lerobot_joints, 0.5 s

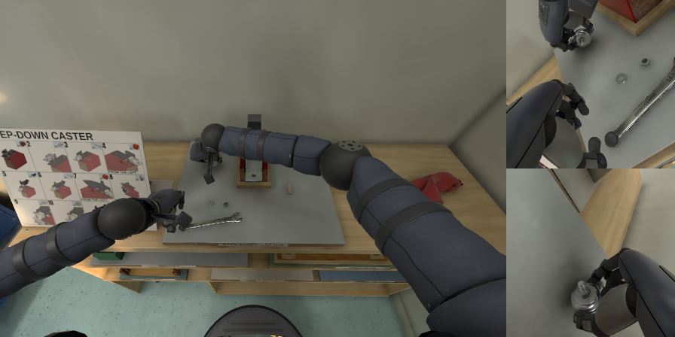R joints 74 -5 -93 60 54 -49 -14, 622 147 61, 46 -26 -85, 20 96 -19, 25, tips 16 19 124, 16 72 126, 6 44 71, -10 40 63, -21 39 57. L joints 20 60 -46 138 23 -77 61, 401 211 67, 0 0 -100, -100 8 0, 20, tips 17 -22 107, 17 -71 108, 7 -44 74, -10 -40 66, -22 -39 59. Torso joints 739. Base. Head 0 50. Camera 128 0 606, 64 0 -77, 0 -100 0
{"right_j1.pos": 74.1, "right_j2.pos": -5.0, "right_j3.pos": -93.2, "right_j4.pos": 59.8, "right_j5.pos": 53.9, "right_j6.pos": -49.0, "right_j7.pos": -14.5, "right_grip.pos": 26, "right_thumb_x.pos": 15.6, "right_thumb_y.pos": 18.5, "right_thumb_z.pos": 124.3, "right_index_x.pos": 15.7, "right_index_y.pos": 72.4, "right_index_z.pos": 125.5, "right_middle_x.pos": 6.2, "right_middle_y.pos": 43.7, "right_middle_z.pos": 70.5, "right_ring_x.pos": -9.6, "right_ring_y.pos": 40.2, "right_ring_z.pos": 62.9, "right_little_x.pos": -20.7, "right_little_y.pos": 39.2, "right_little_z.pos": 56.6, "left_j1.pos": 20.3, "left_j2.pos": 60.1, "left_j3.pos": -46.5, "left_j4.pos": 138.3, "left_j5.pos": 23.0, "left_j6.pos": -77.4, "left_j7.pos": 60.6, "left_grip.pos": 21, "left_thumb_x.pos": 16.8, "left_thumb_y.pos": -22.3, "left_thumb_z.pos": 106.9, "left_index_x.pos": 16.9, "left_index_y.pos": -71.3, "left_index_z.pos": 107.8, "left_middle_x.pos": 6.5, "left_middle_y.pos": -43.7, "left_middle_z.pos": 73.9, "left_ring_x.pos": -9.8, "left_ring_y.pos": -40.1, "left_ring_z.pos": 65.9, "left_little_x.pos": -21.5, "left_little_y.pos": -38.7, "left_little_z.pos": 59.5, "t1.pos": 739.3, "forward.pos": 0.0, "left.pos": 0.0, "turn_left.pos": 0.0, "pan.pos": 0.0, "tilt.pos": 50.0}

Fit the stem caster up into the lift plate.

{"right_j1.pos": 72.1, "right_j2.pos": 7.0, "right_j3.pos": -85.4, "right_j4.pos": 89.5, "right_j5.pos": 40.3, "right_j6.pos": -59.9, "right_j7.pos": 24.2, "right_grip.pos": 10, "right_thumb_x.pos": 16.3, "right_thumb_y.pos": 36.5, "right_thumb_z.pos": 120.7, "right_index_x.pos": 17.7, "right_index_y.pos": 52.6, "right_index_z.pos": 120.6, "right_middle_x.pos": 6.2, "right_middle_y.pos": 43.8, "right_middle_z.pos": 64.5, "right_ring_x.pos": -9.5, "right_ring_y.pos": 41.1, "right_ring_z.pos": 57.1, "right_little_x.pos": -21.0, "right_little_y.pos": 40.5, "right_little_z.pos": 52.5, "left_j1.pos": 20.4, "left_j2.pos": 69.7, "left_j3.pos": -47.4, "left_j4.pos": 137.7, "left_j5.pos": 35.0, "left_j6.pos": -58.5, "left_j7.pos": 41.5, "left_grip.pos": 21, "left_thumb_x.pos": 16.6, "left_thumb_y.pos": -22.4, "left_thumb_z.pos": 107.2, "left_index_x.pos": 17.0, "left_index_y.pos": -72.0, "left_index_z.pos": 107.9, "left_middle_x.pos": 6.6, "left_middle_y.pos": -43.7, "left_middle_z.pos": 74.0, "left_ring_x.pos": -9.9, "left_ring_y.pos": -40.2, "left_ring_z.pos": 66.0, "left_little_x.pos": -21.4, "left_little_y.pos": -38.6, "left_little_z.pos": 59.6, "t1.pos": 739.8, "forward.pos": 0.0, "left.pos": 0.0, "turn_left.pos": 0.0, "pan.pos": -0.2, "tilt.pos": 50.0}
